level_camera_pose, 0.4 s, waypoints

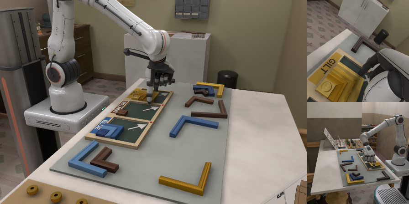R 0 431 1015, -8 100 0, 24 2 97, 67, tips 21 8 177, 21 128 178, 9 64 89, -14 61 79, -31 60 72. Base. Camera 472, 0 42 91, 100 0 0
R500608504492600500524502597067t500500500i500500500m500500500r500500500l500500500 B500500500

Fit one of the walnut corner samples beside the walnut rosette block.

R500608504492600500524502597073t500495500i500502500m500499512r500497508l502495508
